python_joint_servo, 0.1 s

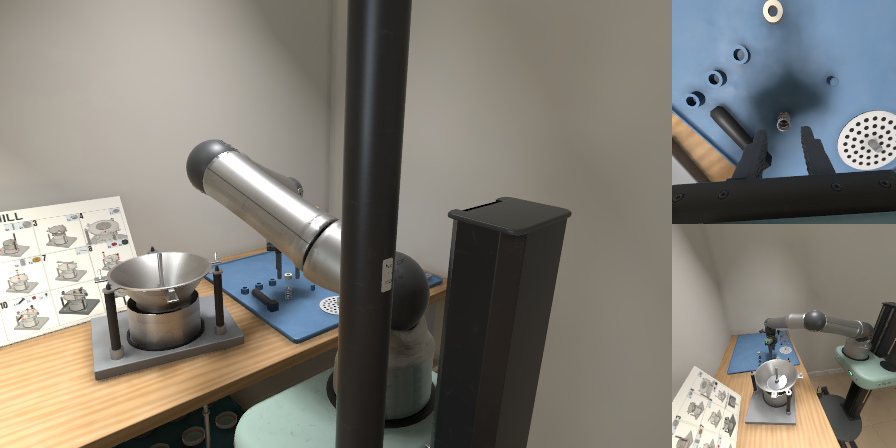R joints -18 68 -66 90 66 69 -27, 580 -205 79, 0 0 -100, -57 -82 0, 36. Torso joints 590. Base. Camera -353 437 567, 72 -63 -29, -65 -76 2
arm.servo_j([-0.318, 1.183, -1.158, 1.563, 1.147, 1.197, -0.478])
arm.gripper.move(0.036)
torso.move(0.590)
base.move(0.000, 0.000, 0.000)

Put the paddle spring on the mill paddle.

arm.servo_j([-0.317, 1.185, -1.155, 1.564, 1.149, 1.194, -0.479])
